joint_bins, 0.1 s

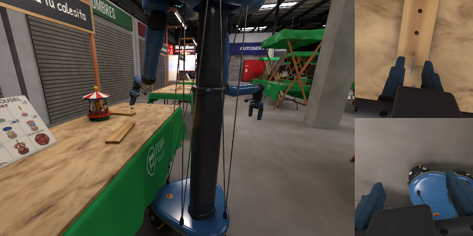R joints 96 -1 95 0 -94 4, 42 -562 816, 0 0 -100, -98 18 0, 94. L joints 1 27 64 -16 -80 53, 642 284 872, 19 28 -94, 80 -60 -1, 28. Torso joints 753. Base. Camera -838 506 1168, 87 -39 -28, -41 -91 1

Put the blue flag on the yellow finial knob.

128 128 128 128 128 128 255 128 128 127 127 129 129 77 128 128 128 128
